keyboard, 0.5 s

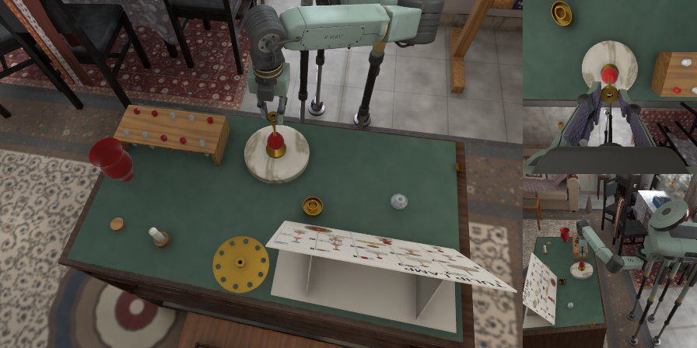R -35 708 554, 0 100 0, -98 0 20, 28. Base. Camera 920, -8 88 48, 100 9 0

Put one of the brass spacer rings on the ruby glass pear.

> f11 x8
